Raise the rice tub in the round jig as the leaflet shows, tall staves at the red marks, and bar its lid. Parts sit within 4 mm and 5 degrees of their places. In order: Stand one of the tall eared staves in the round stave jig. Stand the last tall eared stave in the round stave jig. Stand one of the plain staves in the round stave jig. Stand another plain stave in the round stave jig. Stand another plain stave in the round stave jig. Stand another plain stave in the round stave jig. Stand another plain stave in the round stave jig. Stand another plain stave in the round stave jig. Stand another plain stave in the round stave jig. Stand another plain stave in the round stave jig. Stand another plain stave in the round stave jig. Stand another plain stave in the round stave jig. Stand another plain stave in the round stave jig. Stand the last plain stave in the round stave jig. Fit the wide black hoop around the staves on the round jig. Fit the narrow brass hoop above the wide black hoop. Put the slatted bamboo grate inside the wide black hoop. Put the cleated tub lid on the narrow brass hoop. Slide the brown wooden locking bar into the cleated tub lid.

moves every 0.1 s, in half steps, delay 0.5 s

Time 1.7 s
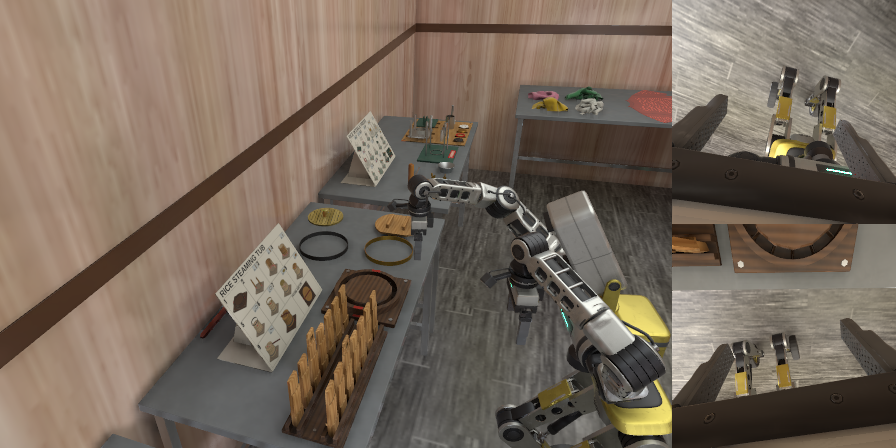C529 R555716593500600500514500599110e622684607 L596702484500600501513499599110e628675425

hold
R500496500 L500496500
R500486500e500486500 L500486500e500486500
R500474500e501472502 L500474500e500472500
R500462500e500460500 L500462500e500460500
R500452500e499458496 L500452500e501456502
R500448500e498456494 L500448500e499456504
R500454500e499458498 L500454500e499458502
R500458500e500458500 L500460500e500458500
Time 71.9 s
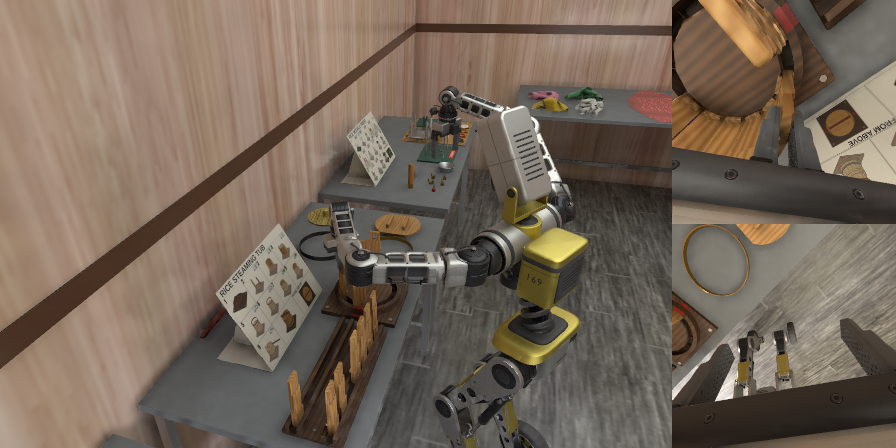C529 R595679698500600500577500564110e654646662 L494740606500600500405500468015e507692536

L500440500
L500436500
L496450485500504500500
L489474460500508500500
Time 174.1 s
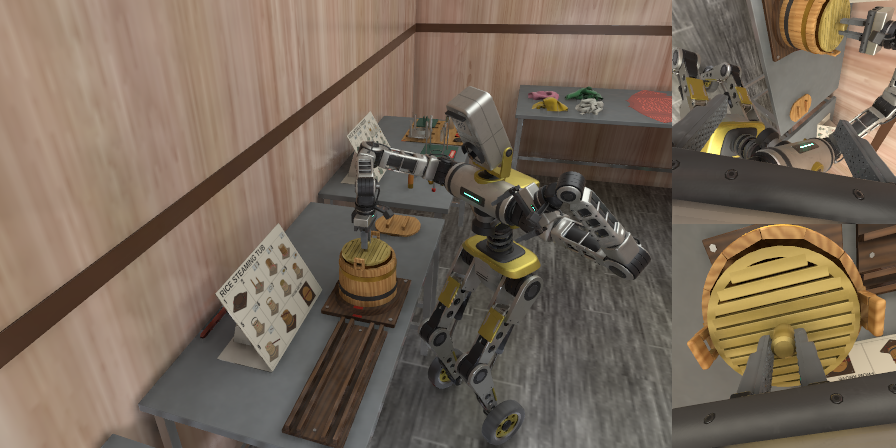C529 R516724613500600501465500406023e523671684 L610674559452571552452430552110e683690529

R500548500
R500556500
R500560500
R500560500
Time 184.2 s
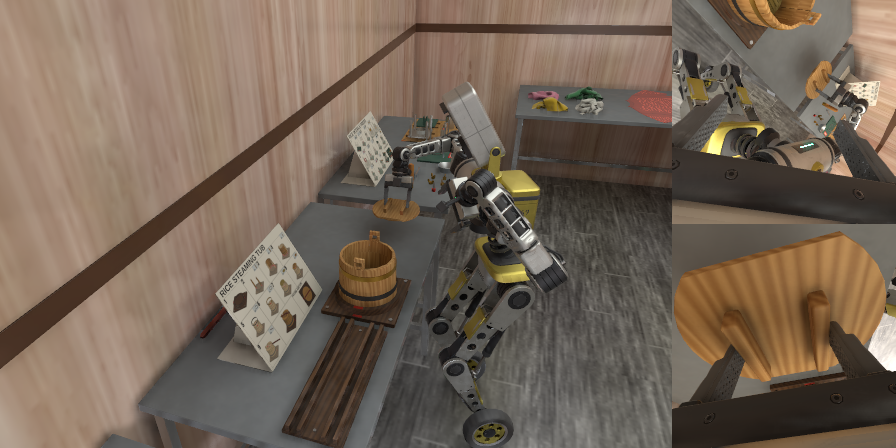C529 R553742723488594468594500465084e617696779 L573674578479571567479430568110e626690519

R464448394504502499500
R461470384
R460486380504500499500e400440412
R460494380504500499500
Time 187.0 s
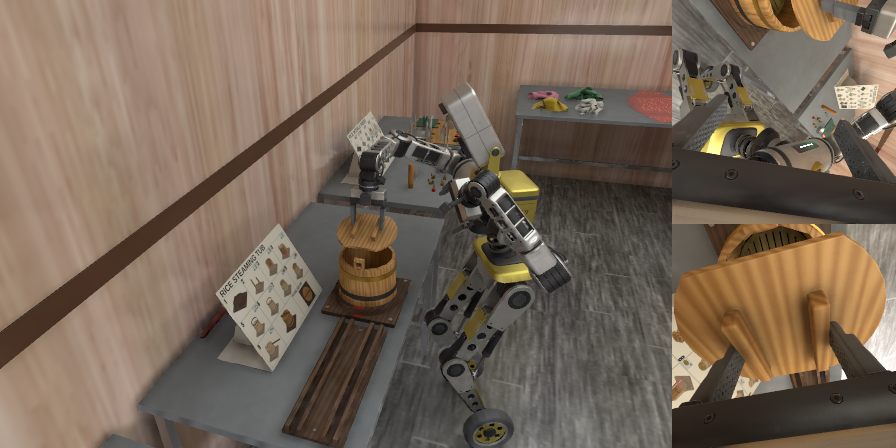C529 R516706611494598482594500467084e548662687 L574675575477571567477430567110e629690519

R499520513
R499522513500502500500
R501518510
R502510506
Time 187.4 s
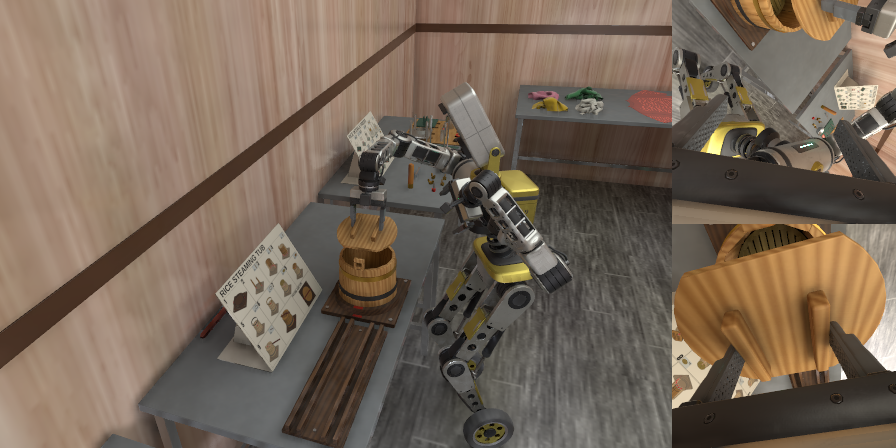C529 R516705611494598482594500467084e548662687 L574675576477571567477430567110e629690519

hold
hold
R500512500
R500524500
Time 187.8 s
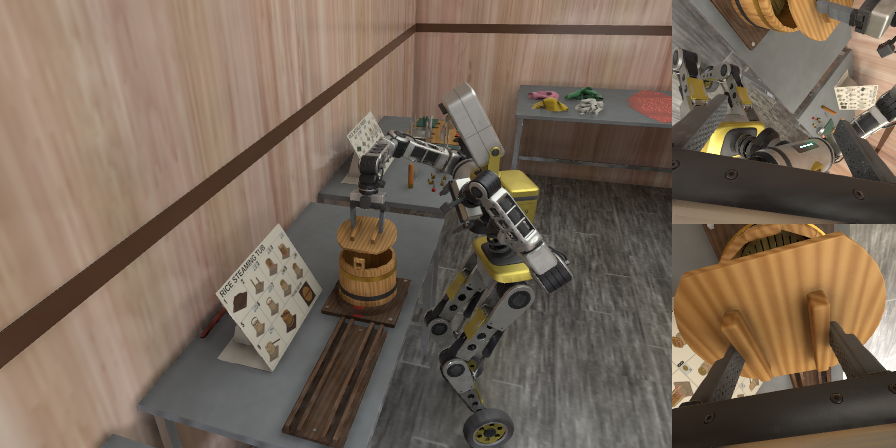C529 R516710614494598482594500466084e547664690 L574674576477571567477430567110e628690519

R500528500502500499500
R500526500
R499524496
R499520496
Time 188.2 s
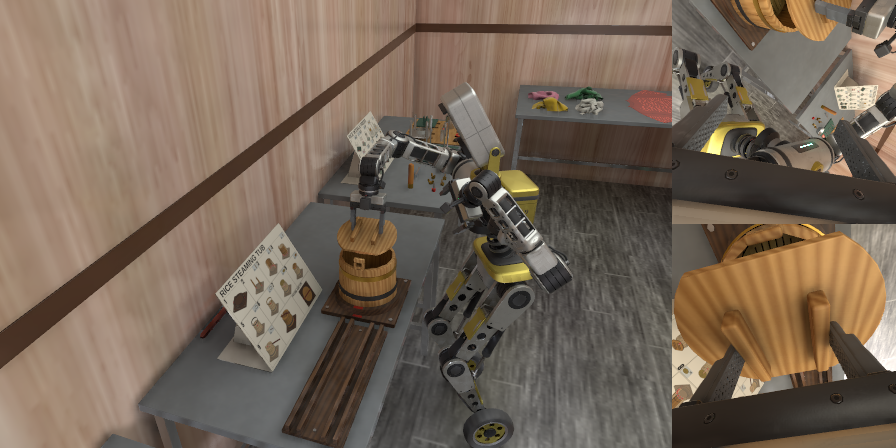C529 R516711614494598482594500466084e546664691 L574674576477571567478430567110e628690519

R499518496498500501500
R499516498496500501500
R500514500492500502500
R501514502490500503500
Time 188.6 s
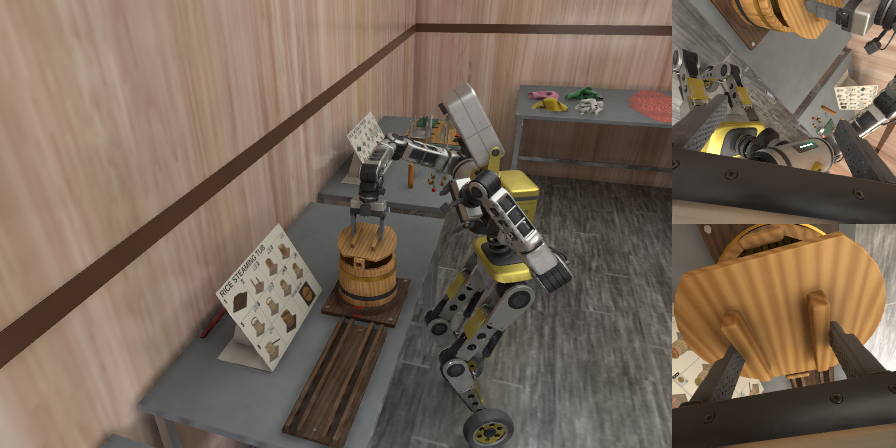C529 R516717614494598483594500466084e545667690 L574674576477571567477430567110e628690519

R501514502488500503500
R501512502487500504500
R501512504487500504500
R501512504487500504500
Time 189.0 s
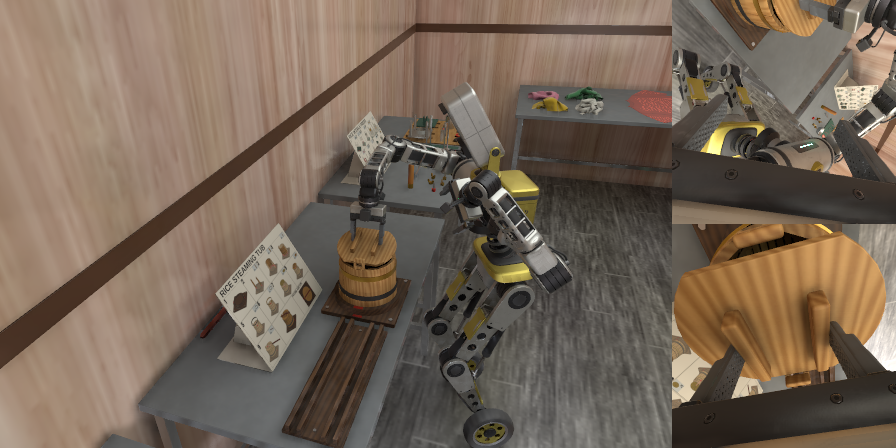C529 R516721613493598480594500466084e544669692 L574674576477571567477430567110e628690519

R502514501490500503500
R502512501492500502500
R500510500
R498508501
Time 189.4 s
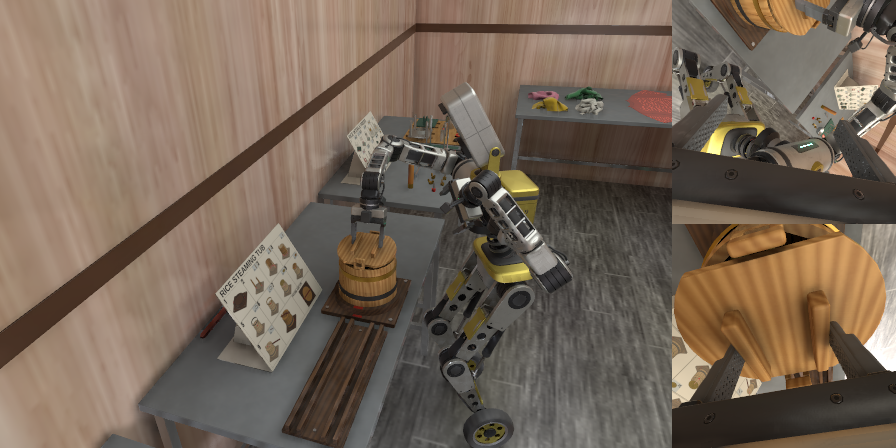C529 R516724614490595471594499466084e543671698 L574674576477571567478430567110e628690519

R500506500
hold
hold
hold
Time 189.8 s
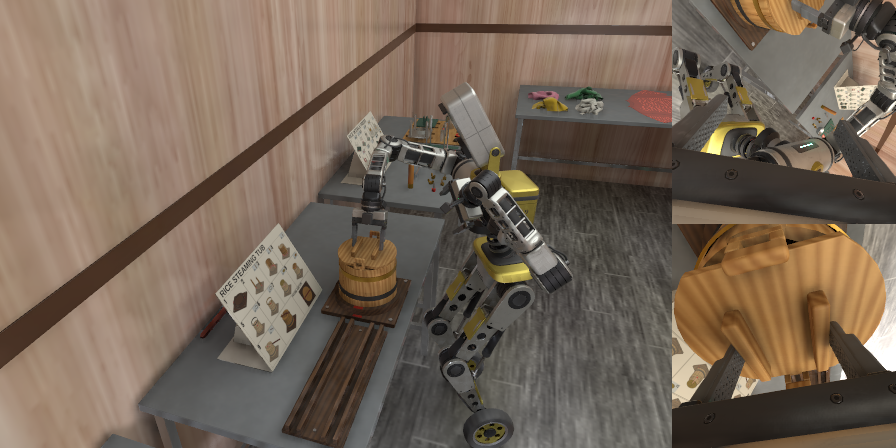C529 R516727614489593466594499466084e542673702 L574674576477571567477430567110e629690519

R500498500
R502496499
hold
R504498499
R504498499
hold
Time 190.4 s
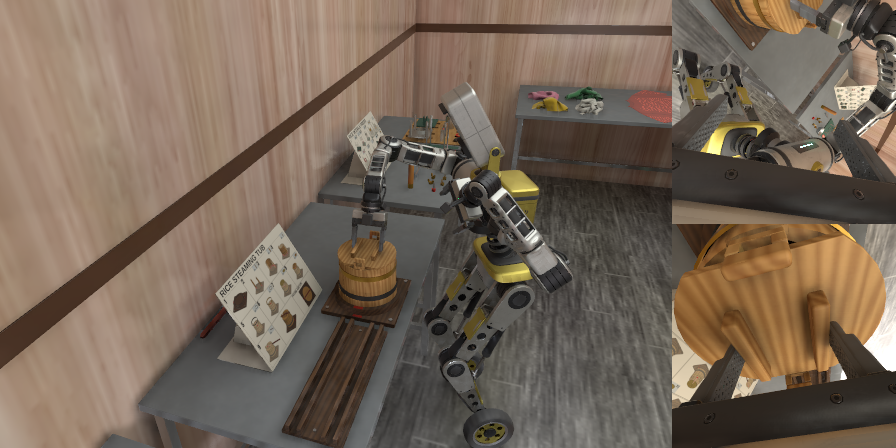C529 R516728614488593465594499466084e542673702 L574674576477571567478430567110e629690519

R500502500
hold
hold
R500502500
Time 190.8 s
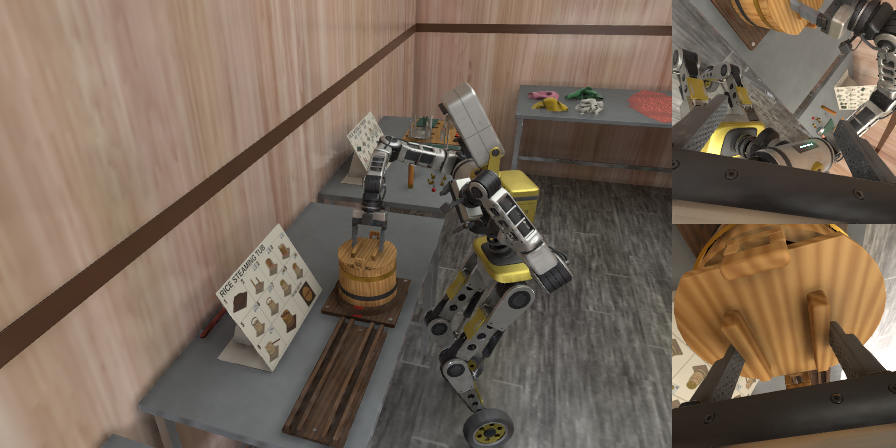C529 R517728614489593466594499466084e542673702 L574674576477571567477430567110e629690519

hold
hold
R502502501500500500520
hold
